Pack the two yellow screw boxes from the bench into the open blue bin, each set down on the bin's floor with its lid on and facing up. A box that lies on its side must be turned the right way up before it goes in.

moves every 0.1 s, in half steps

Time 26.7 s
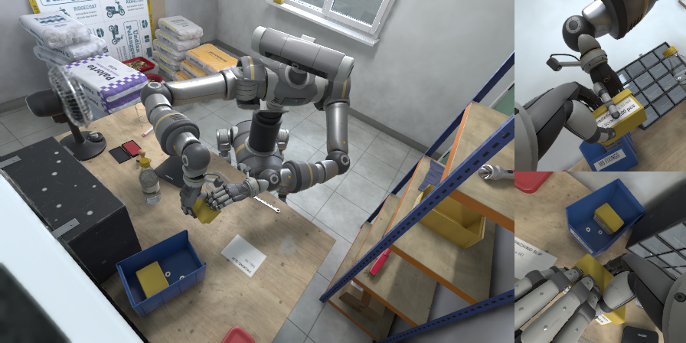C547 R484677369541587528438549439061t513500606i517580607m503569606r490572602l476577591e436629438 L492672369430562465548577541040t513488604i517435605m504435605r489435602l477439592e605668426

hold
hold
hold
Rt497511501i500496501r500499500l501497501
hold
Lm500507499
hold
hold
Lm500507498
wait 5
Rt498508501i500495501m501495499r500501500l500498501
Rt499503500i500498500m500498499r500501500l500499500
Rt500500501i500501500m500501500l500501500
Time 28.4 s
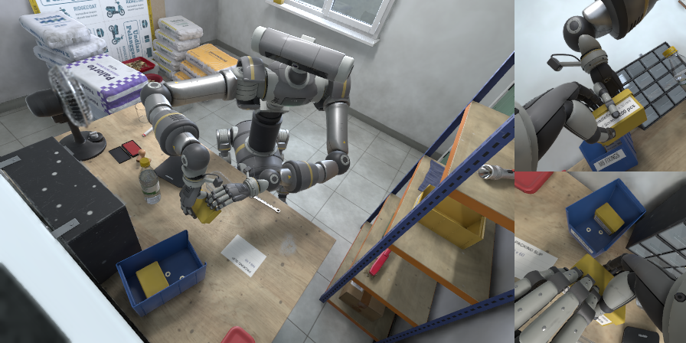C547 R484677369541587528438549439063t513499605i517581607m503569606r490572602l477577591e436629438 L492672369430562465548577541040t513488604i517435605m503435606r489435602l477439592e605668426

Rt500500501
Rt499500500m500501500r500501500
Ri500499500m500501500r500502500l500501500
Rt500502500i500499500m500502500r500503500l500502499
Rt500498500i500501500m500507500r500508500l500507497
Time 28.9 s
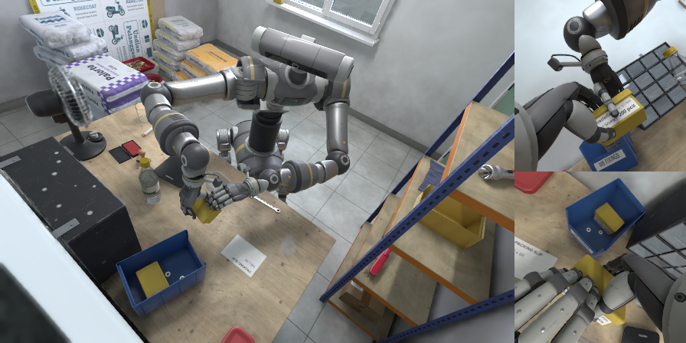C547 R484677369542586528438550439070t513496605i517584606m503572606r490574602l477579590e436629438 L492672369430562465548577541040t513488604i517436605m503435605r489436602l477439592e605668426

Rt500495499i500504499m500512500r500510500l500509495 Lt501475494
Rt499494498i500506498m500513499r500512500
Rt499495498i500505498m500512499r500507500l499504498
Rt500497499r500506500
Rt500499500i500501500r500504500
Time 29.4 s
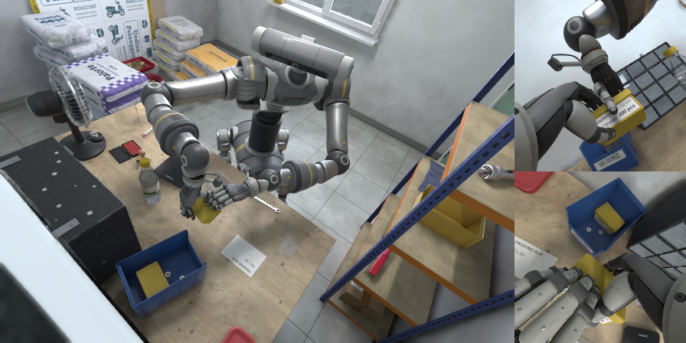C547 R484677369542586528439550439081t513488603i517588605m503589605r489589602l476589585e436629438 L492672369430562465548577541040t513488604i517436605m503435605r489436602l477439592e605668426

Rt500501500
Lt500475494
hold
Rt500501501 Lr501503500
R501496502
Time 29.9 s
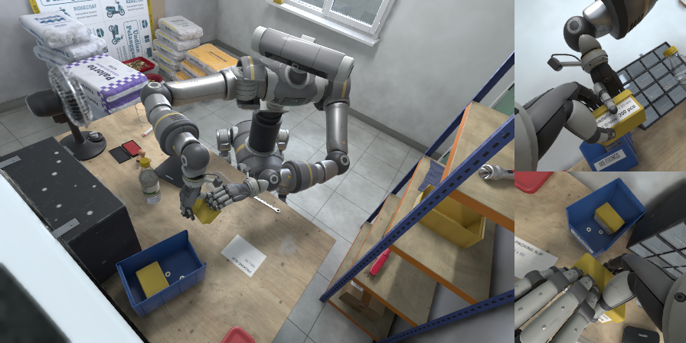C547 R484677369542586528438550439081t512489603i517589604m503589605r489590602l476588585e436629438 L492672369430562465548577541040t513488604i517436605m503435605r490435602l477439592e605668426

R502494503
R501494502
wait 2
Lt502475494r500503499
Rt500505501i500496501m500498500r500498500l500499501
Rt500509501i500493501m500494500r500495500l500496502
Ri500493501
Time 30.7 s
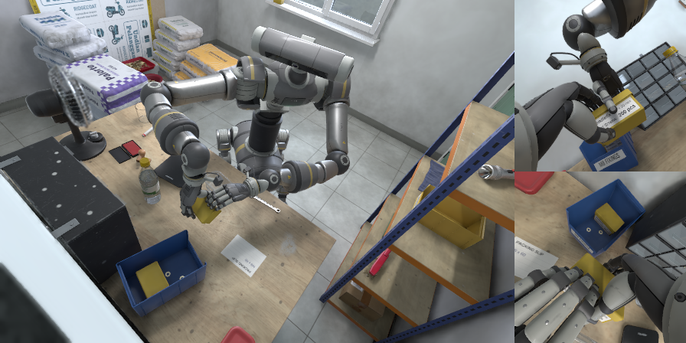C547 R484676369542586528438550439079t513494604i517585605m503587605r489588602l476587586e436629438 L492672369430562465548577541040t513488604i517436605m503435605r490435602l477439592e605668426

Rt500506500i500494500m500494500r500496500
Rt500505500i501500500m500494500r500496500
Rt500506500i500502500m500494500r500495500
Rt500506500i500502500m500494500r500496500l500497502 Li500512498
Rt500506500m500495500r500495500l501494503
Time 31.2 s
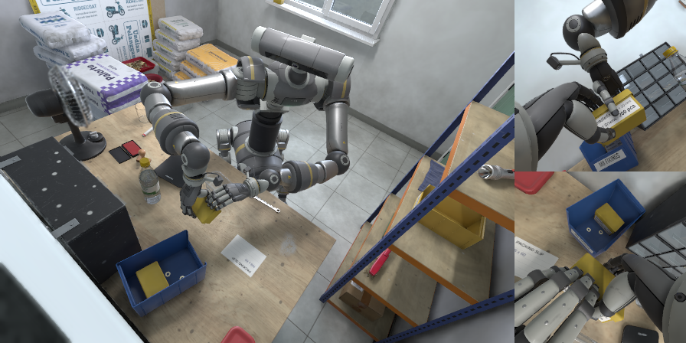C547 R484677369542586528439550439064t513504604i518583605m503577605r490581602l476584588e436629438 L492672369430562465548578541040t513488604i517436605m503435605r490435602l477439592e605668426

Rt500506500m500495500r500495500l501500500
Rt500501500m500495500r500495500l500499500
Rm500498500r500495500l500501500
Rt500507500i500496501l500503499
Rt501514499i500493501m500498500l500493503
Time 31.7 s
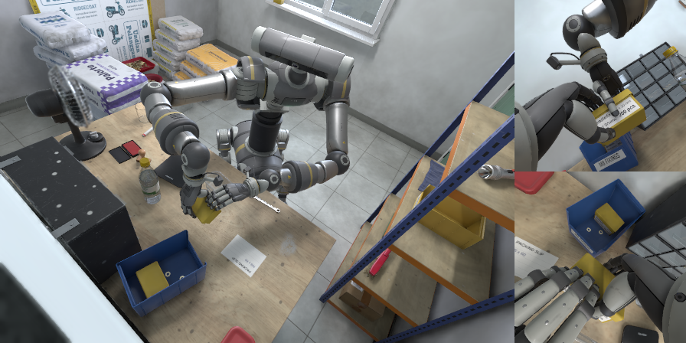C547 R484677369542586528439550439060t513505604i517583605m503574605r490574602l477583588e436629438 L492672369430562465548578541040t513488604i517435605m503435605r490435602l477439592e605668426

Rt501519499i500490502m500496500l500501500
Ri500492501r500498500l500499500
Rt500519498m501495500r500497500l500499500
Rl500499501
Rl500498501
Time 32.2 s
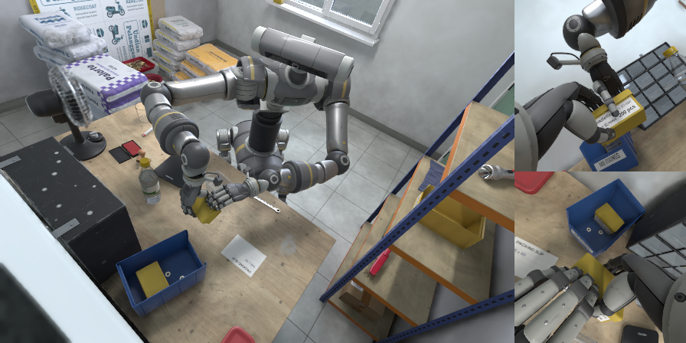C547 R484676369542586529439550439056t513507605i517579606m504573605r489573602l477580590e436629438 L492672369430562465548578541040t512488604i517436605m503435605r490435602l477439592e605669426

Rl500499500
Rm500495499l500501500
Rl500499500 Lt501487498i500506499m500504499r500501500
L501498502t501500500i500499500m500501500r500501500
L501496502t500501500m500499500r500499500l500499500
Li500499500
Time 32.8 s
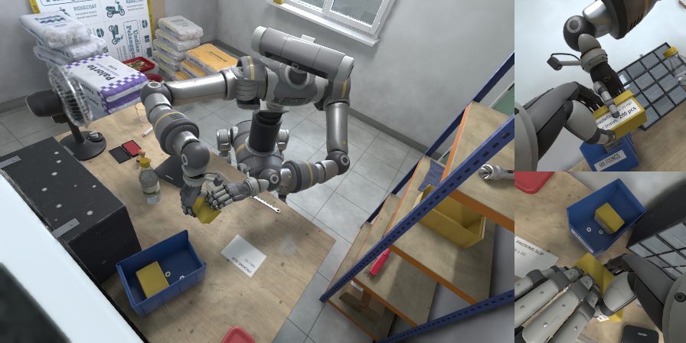C547 R484677369542586529439550439056t513507605i517579606m503573605r489573602l477579590e436629438 L492672369430562465548578541044t512491604i518435605m503435605r490435602l477439592e605668426

L502498503t500499500i500499500m500498500r500498500l500498500
Lt501499500i500498500m500498500r500498500l500498500
L509492508t501503500i500495500m500495500r500495500l500494500
L521480517t501506500i500492500m500492500r500492500l500488500
R500488500498502504500 L539474528i500493500l500488499
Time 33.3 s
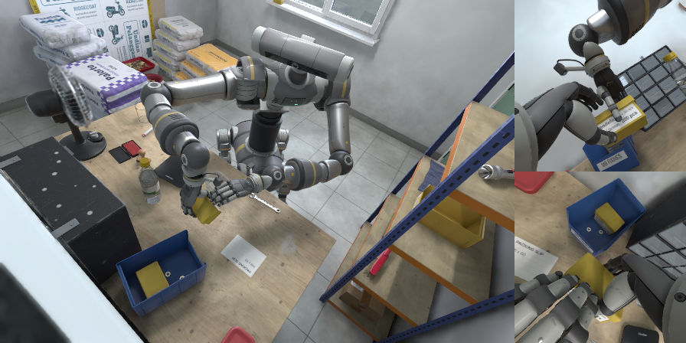C547 R484677369541586528438550439056t514507605i517579606m503573605r489573602l477579590e436629438 L496669372429562465548578541054t513495604i518428605m503428605r490428602l477428592e609668426

R502474499495504509500t498518498 L556472540t500503500
R499468486489506516500e507484489 L568478546
R490472465486508521500 L576490545l500499500
R484482447483510524500 L567500537
R482492435481512525500 L549502528
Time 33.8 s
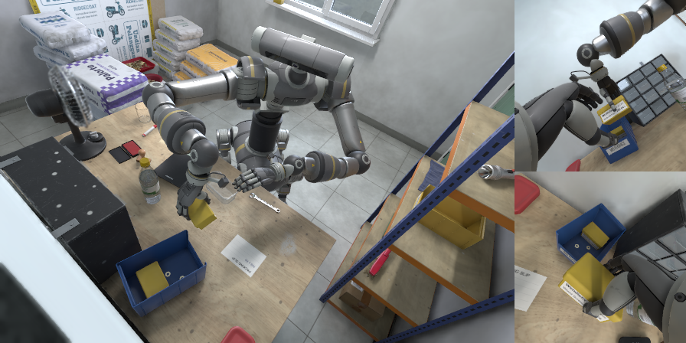C547 R482671361529594517428533439056t514507605i517579606m503573605r489573602l477579590e439626433 L512665382430562465548578541059t512497604i518426605m503425605r490425602l477423591e628669431

R482496431482512526500t497519498 L529500518t500499500
R482498431481510528500
R482498431481510528500 L503500500
R482500431481510525500e538494461
R482506435481510525500e537496463 L500500500
